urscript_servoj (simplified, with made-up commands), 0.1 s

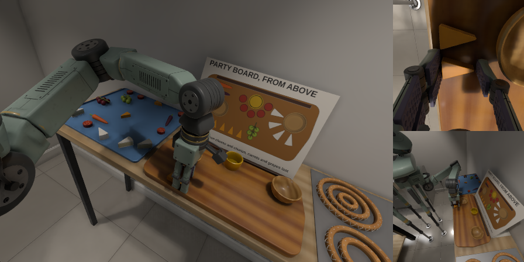R joints -3 107 75 122 67 93 -13, 401 -338 43, 0 0 -100, 94 -34 0, 44. Torso joints 583. Base. Camera 83 -346 435, 81 1 -58, 13 -98 16
servoj([-0.0438, 1.8695, 1.3067, 2.1364, 1.1738, 1.6223, -0.2240])
rq_move(162)
set_torso([0.583])
set_base([0.000, 0.000, 0.0000])

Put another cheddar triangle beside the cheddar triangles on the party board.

servoj([-0.0435, 1.8869, 1.2788, 2.1180, 1.1453, 1.6417, -0.2179])
